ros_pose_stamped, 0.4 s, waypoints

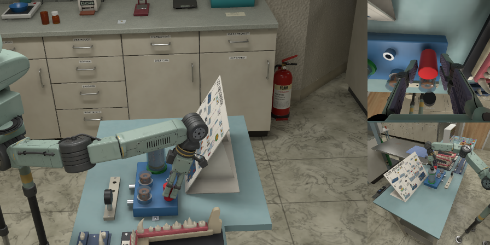R 751 182 90, -30 -18 -94, 53 -85 -1, 44. Base. Camera 1444 -910 1090, -43 75 -50, 87 49 -3
pose: {position: {x: 0.7514, y: 0.1823, z: 0.0904}, orientation: {x: 0.945, y: 0.273, z: -0.172, w: 0.043}}
gripper: {position: 0.0437}
base: {forward: 0.0000, left: 0.0000, turn_left: 0.000}

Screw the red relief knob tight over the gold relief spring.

pose: {position: {x: 0.7478, y: 0.1831, z: 0.0912}, orientation: {x: 0.801, y: 0.585, z: -0.108, w: 0.073}}
